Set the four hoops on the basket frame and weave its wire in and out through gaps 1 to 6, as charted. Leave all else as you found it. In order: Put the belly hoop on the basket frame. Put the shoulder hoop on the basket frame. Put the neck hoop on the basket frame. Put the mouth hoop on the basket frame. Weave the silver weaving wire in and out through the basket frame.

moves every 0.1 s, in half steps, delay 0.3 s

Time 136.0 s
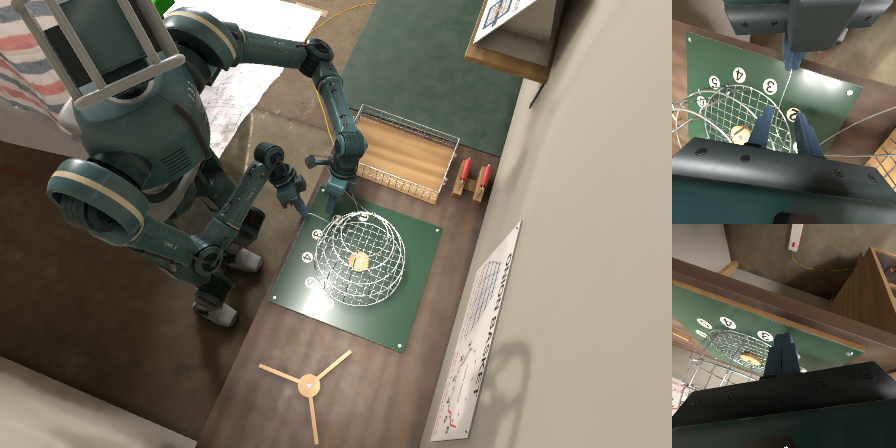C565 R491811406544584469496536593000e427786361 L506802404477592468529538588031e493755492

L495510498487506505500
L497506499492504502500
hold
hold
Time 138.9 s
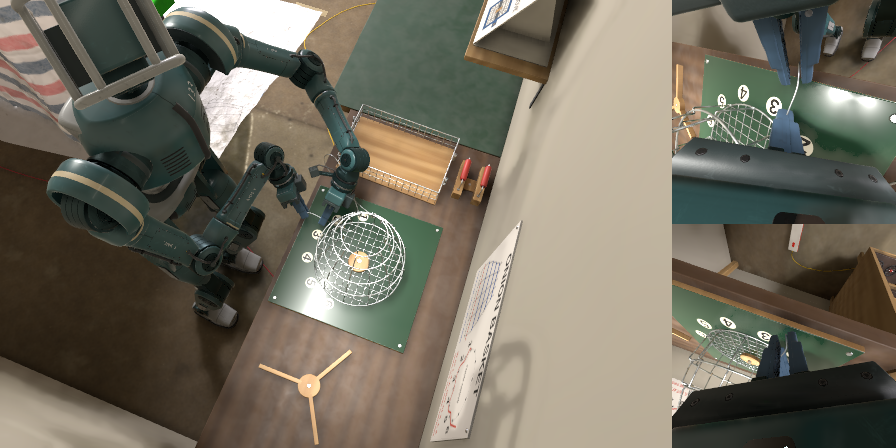C565 R491811406544585470496536593012e427786361 L501815399462581455525556579000e488763489

R488476500499494498500 L500498500500490500500
R490482490498490497504 L501498502500480500500
R494490476494484494500 L503498501500472500500e492494527
R496494468493478492503 L503496501499466498500
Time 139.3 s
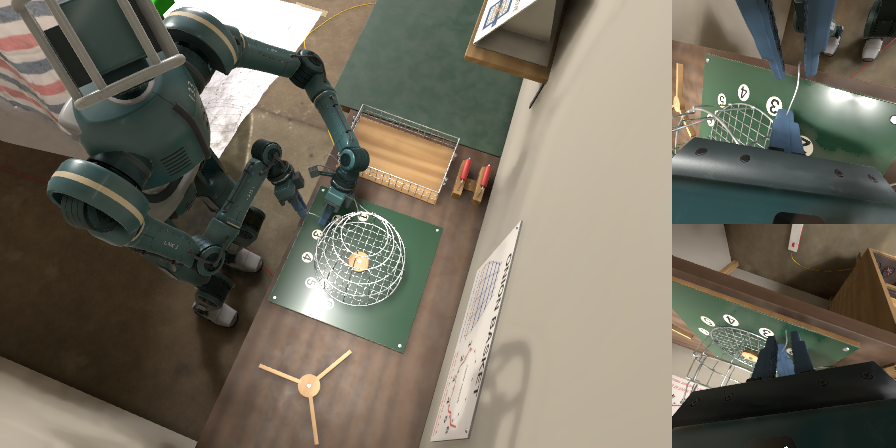C565 R490807407544584470495536593020e429785360 L501815399462581454523556579000e488763489

R498496464493476492500 L504496503501464497500
R497498463493476495503 L502498503502466499500
R498498464493476492500 L504498503502466499500
R499498466493476492503 L502498503501464497500
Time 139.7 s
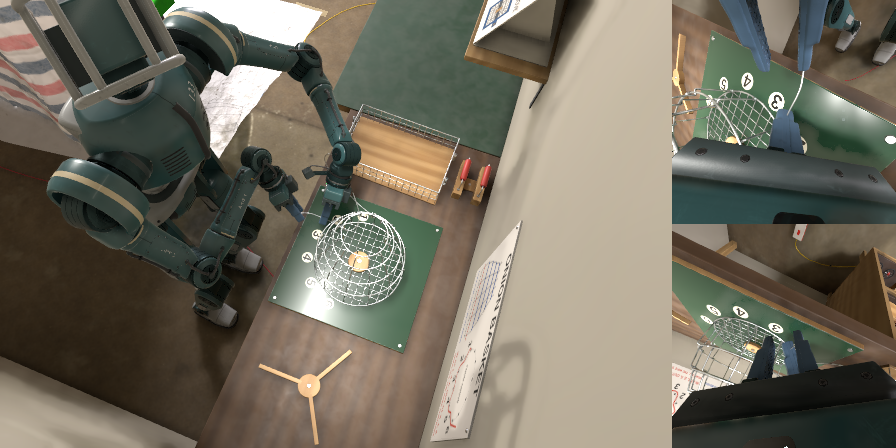C565 R488805400554580474483541590027e427785349 L501815399476581447503556583000e486762496

R500500470493476492500 L503496505501464497500
R501500472493476492500 L503498505500464500500
R503500473493476492500 L504498503500464500500
R504500475493476492504 L502498503502464499500
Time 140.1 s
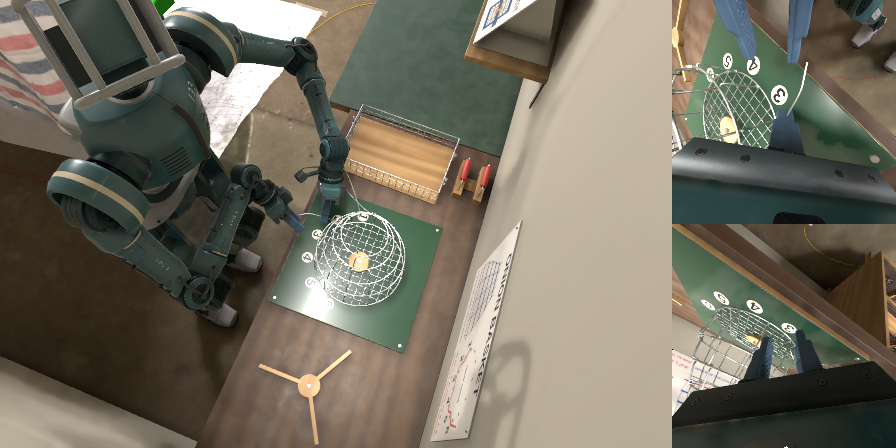C565 R488805393563575481469547583033e424784336 L502814400493582443482555582000e482763501

R503500477493476492500 L502498503502464499500
R504500479493476492500e491474448 L502498503500464500500
R504500479493476492500 L502498503498464501500
R505502481494476494504 L505498504500464500500
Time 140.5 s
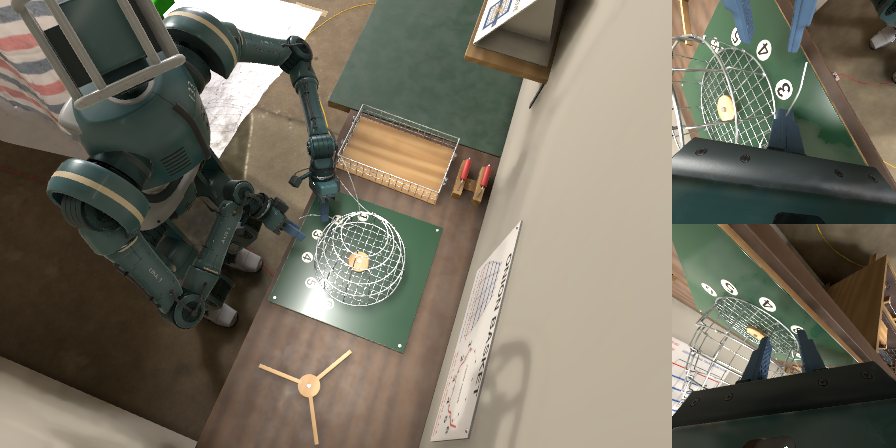C565 R488805388571570489458554573037e420780324 L503814400509582444461555574000e479765503

R505502481493476492500 L502498503501464502500
R504502482493476492500 L502498503499464503500
R506502483493476492500 L502500503499464503500
R507502484493474492503 L502500503499464503500
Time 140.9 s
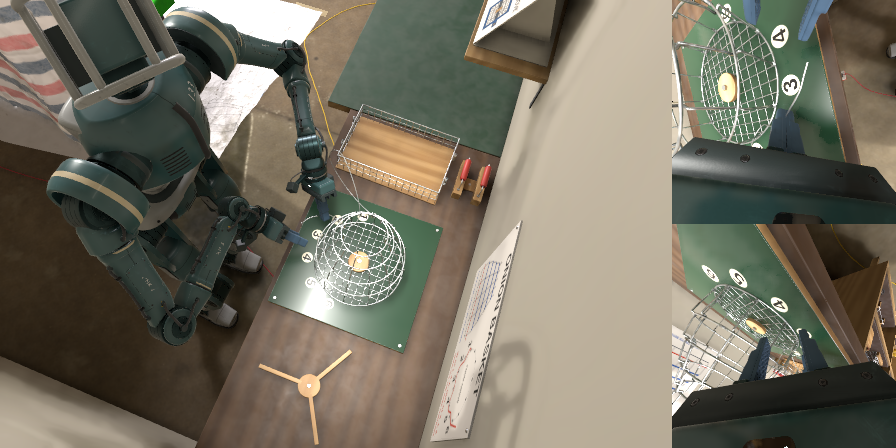C565 R489805384576565498450560563041e419775316 L504813401522582447445555562000e475769503

R507502484493474492500 L502500503499464503500
R506502483493476492500 L499500503499464503500
R505502484493476492500 L499500503499466503500
R505502484493476492504 L502500503499464503500
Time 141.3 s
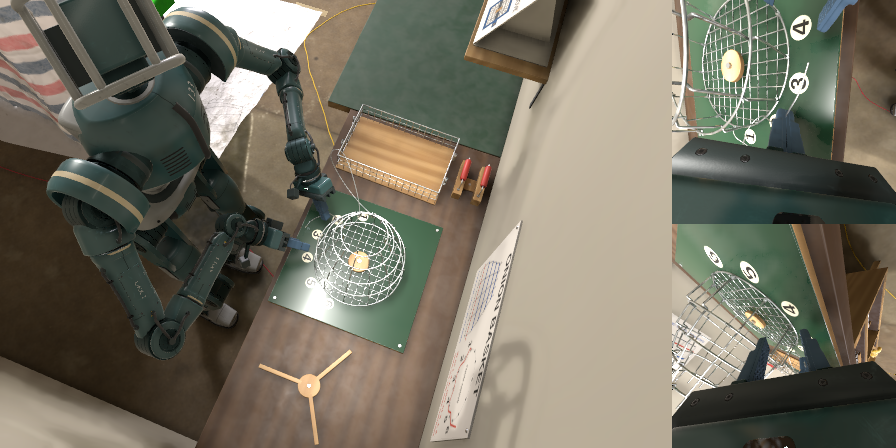C565 R490805380579560509444567549044e415770307 L504813401534582454429555544000e471774500

R506502485493476492500 L502502503499464503500
R506502485494476494500 L499502503499464503500
R504502486494478494500 L499502503499464503500
R503502489494482494500 L499500503499470503500
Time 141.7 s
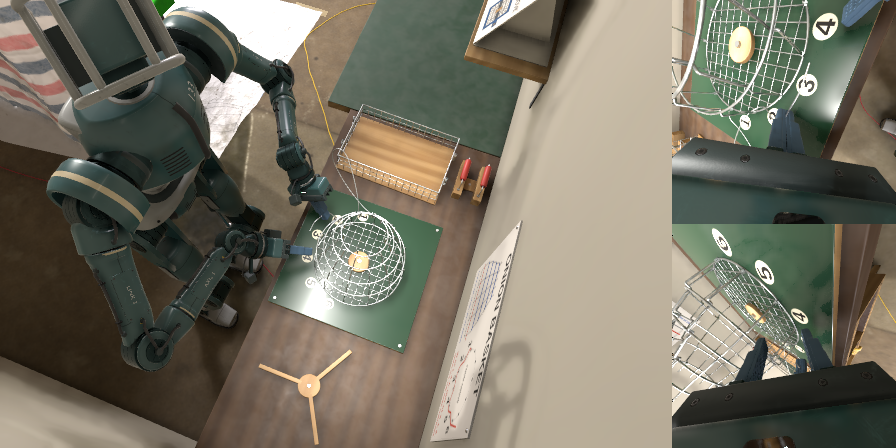C565 R492806377580556522440574532048e411762299 L504813402545582465418554520000e466781493

R502500492495488496500 L499500503498478501500
R502500495499492498503 L499500503498486501500
R501500497499496498500
hold
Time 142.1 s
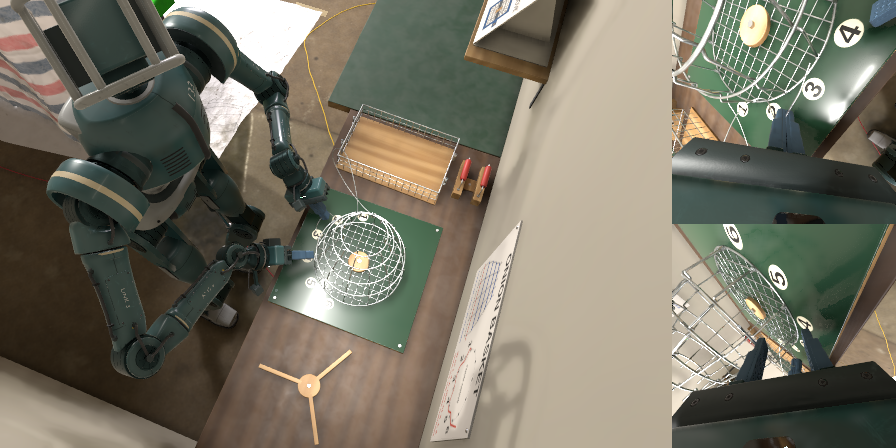C565 R492806374579553530440577521048e409758296 L504813402550582473415552502000e463784489

hold
hold
L500500500500498500500
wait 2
L501502502503494501500
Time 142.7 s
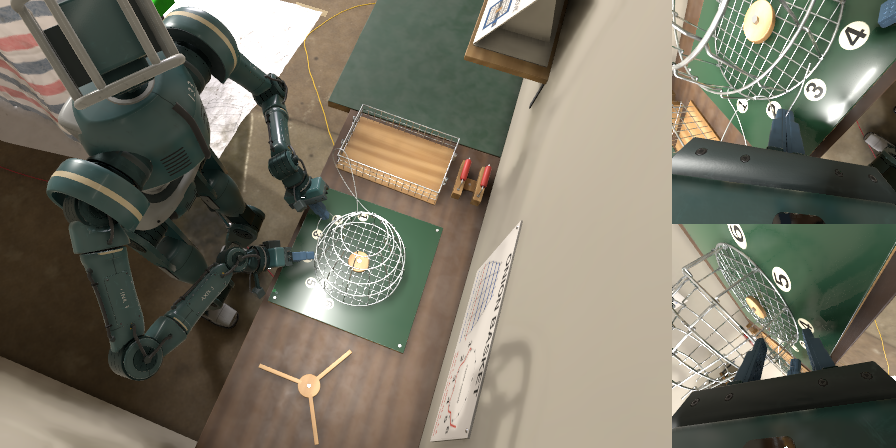C565 R492806374579553531440578519051e408757295 L504813402551582475415552499000e462785487

L501502502504486500500
L501504502504476500500
L501506502505470502500
L501504502507468501500
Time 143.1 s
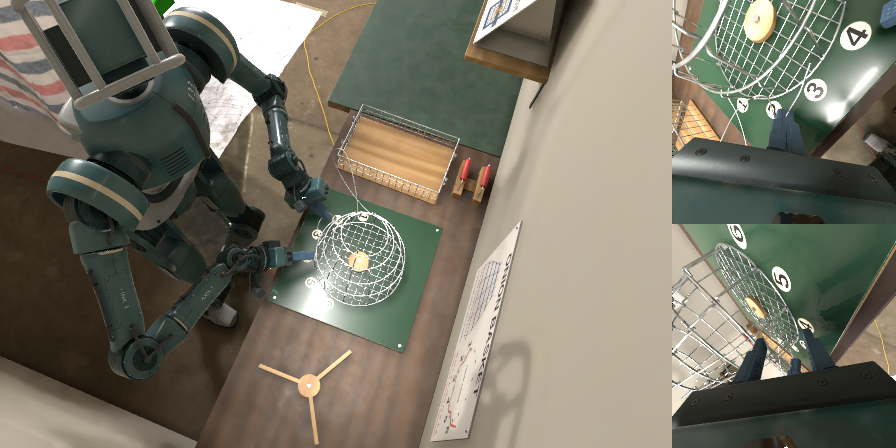C565 R492806374579553531440578519051e409757295 L505813402552583478415552496000e461786485

L504504503507468501500
L502504503507466501500
L502504503507468501500
L501504502506476499500
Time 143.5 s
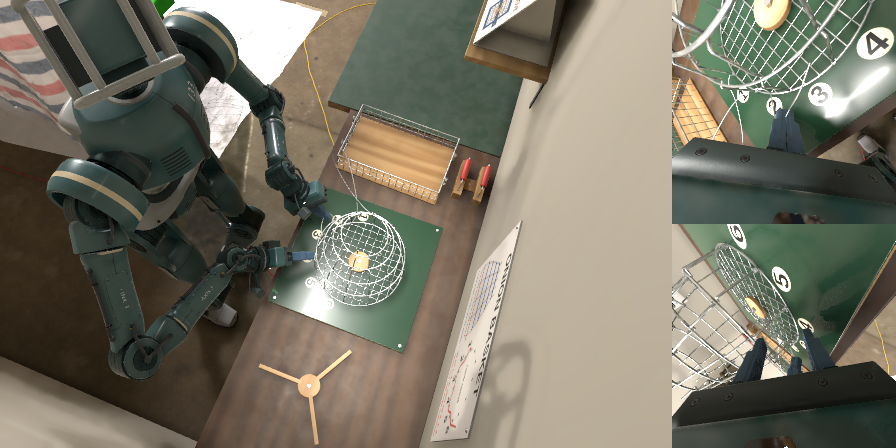C565 R492806374579553531440578519051e409757295 L505814403555583493418553480000e459788476

L499504503504484500500
L498502501503490501500
hold
hold
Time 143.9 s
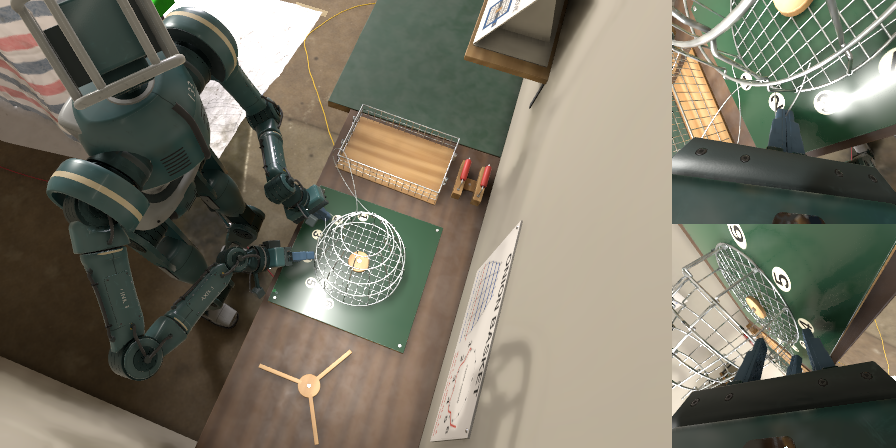C565 R492806374579553531440578519051e409757295 L505815403556583508424554466000e458790468

hold
L498500492502506499500
L495500482504510495500
L493498474508514493500
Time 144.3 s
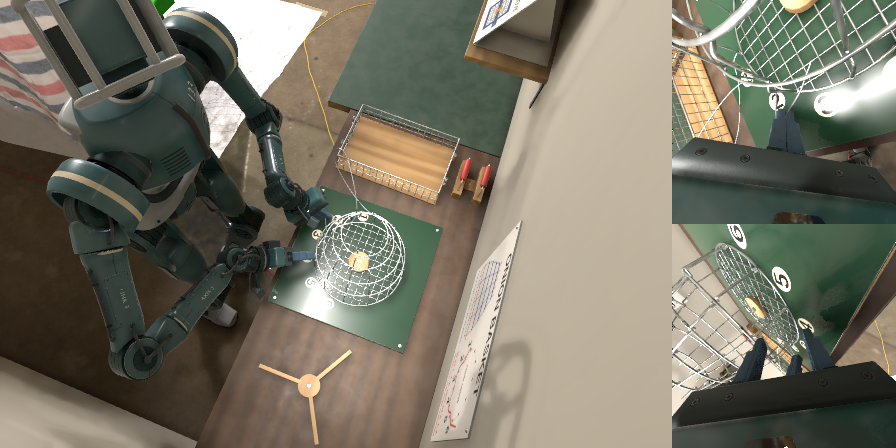C565 R492806374579553531440578519051e409757295 L505815403555583510425555464000e458790467

L492496470508518493500
L495496466507522492500
L498498467507526492500
L501498470505532493500
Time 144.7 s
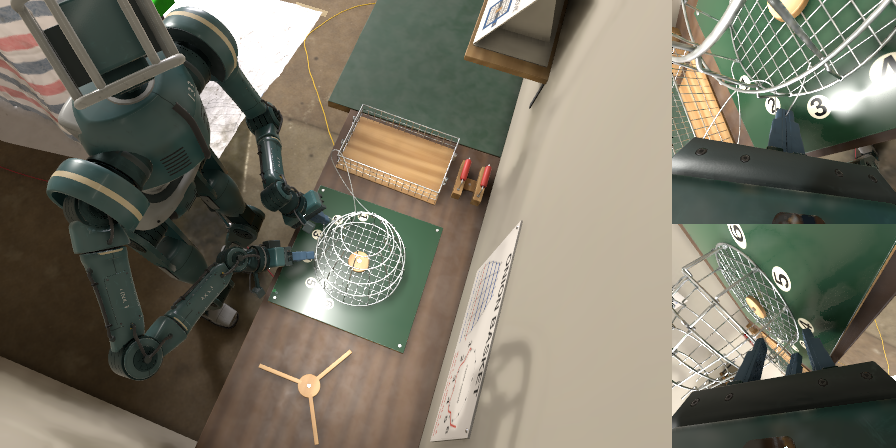C565 R492806374579553531440578519051e409757295 L504815399559580509424559473000e459789465

L503500473504532495500
L502498474503534496500
L501498472503534496500
L502498474501526497500
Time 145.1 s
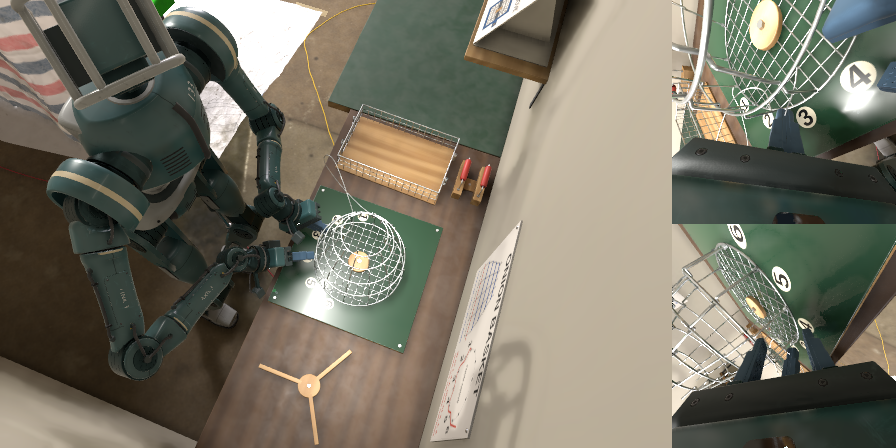C565 R492806374579553531440578519051e409757295 L504814393564577501424564489000e461788465

L498498476500518500500
L497496481500512500500
L497498486497508499500
L499498489
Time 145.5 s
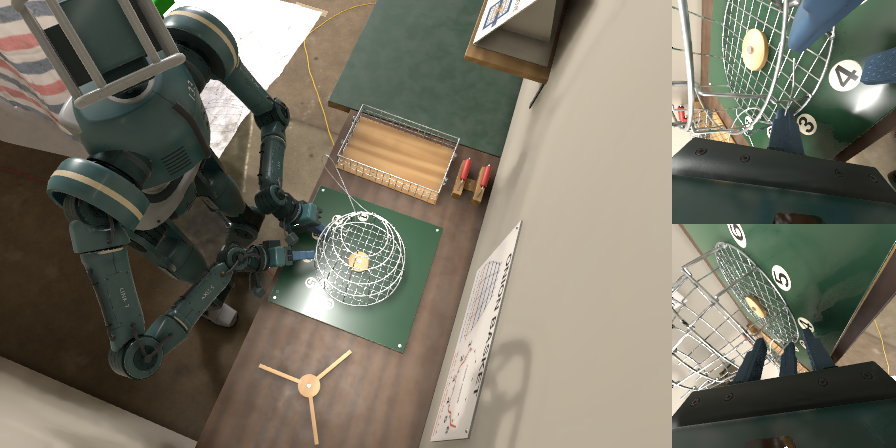C565 R492806374579553531440578519051e409757295 L505815390565575491425566507000e465787468

hold
hold
hold
hold
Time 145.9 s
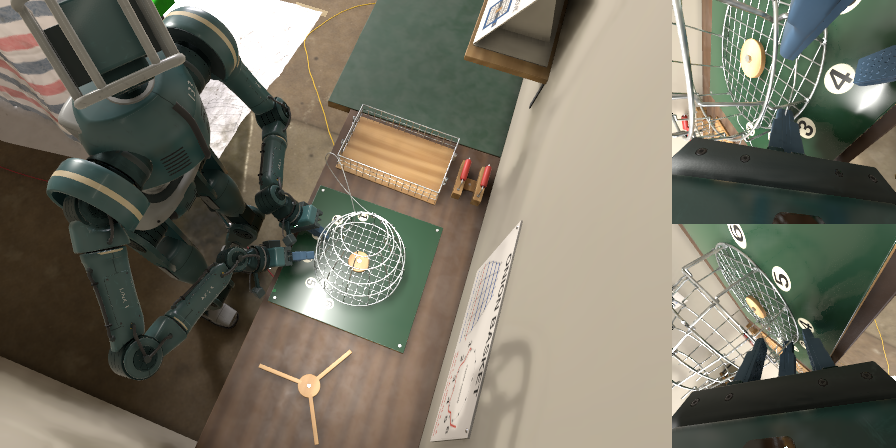C565 R492806374579553531440578519051e408757295 L505815388565575488426566511000e465786468

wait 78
L500498496498508501500
L500498496498516501500
L500496496496524500500
L500496496494530501500
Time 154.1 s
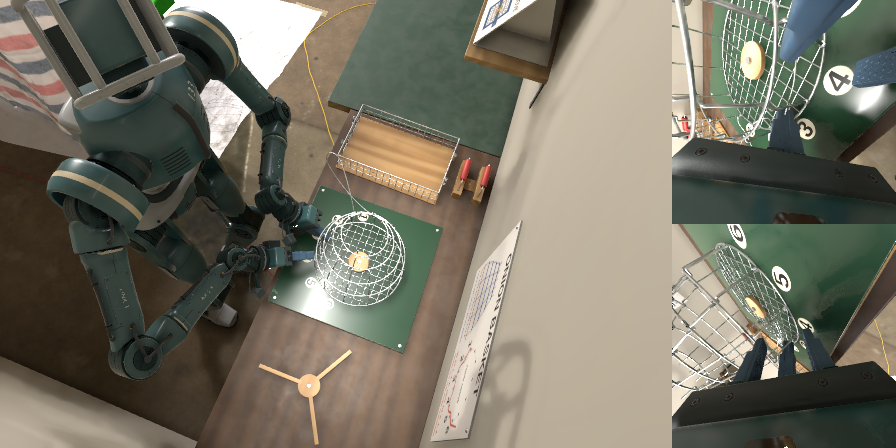C565 R492806374579553531440578519051e409757295 L505814388564575487426566512000e466786468

L500494496497528502500
L500496496497520502500
L500498496497512499500
L500498496497506499500
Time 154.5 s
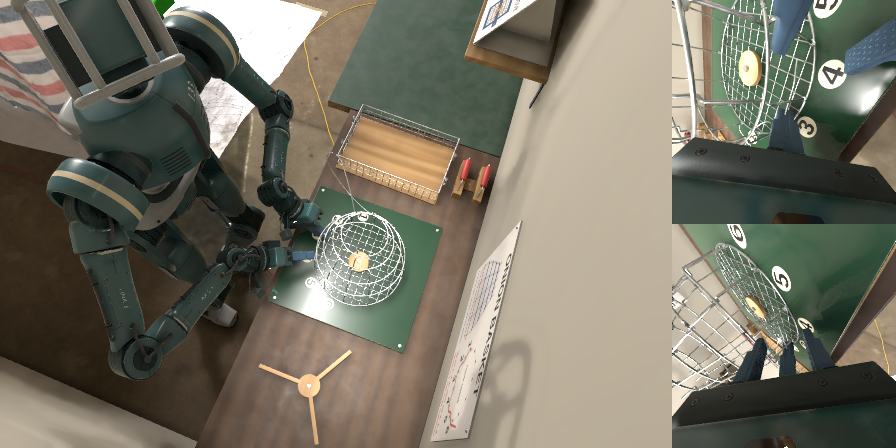C565 R492806374579553531440578519051e409757295 L504814388560576474428565524000e468784476

hold
hold
R506502503499500503488
R511502508500500504476
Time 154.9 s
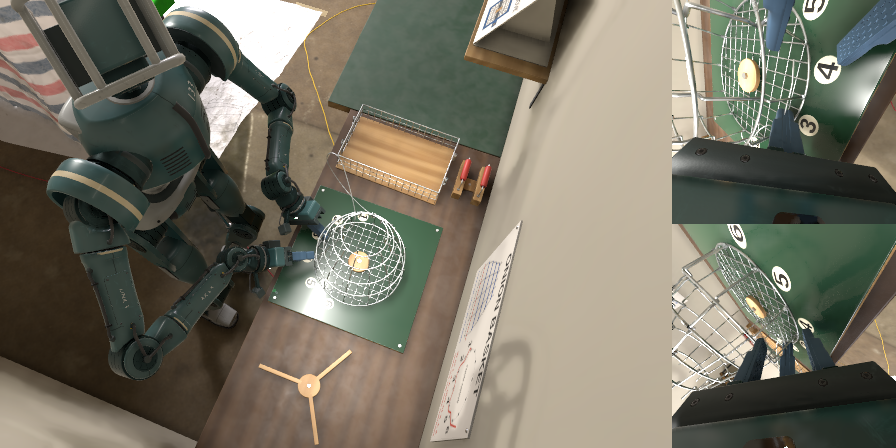C565 R492806374579553531440578519051e409757295 L504814388558576470430565528000e469783478

R514500508501500506500e527492503
R512502509501502506480e528494505
R514504508498502505500 Le509496500
R516504507500500504496
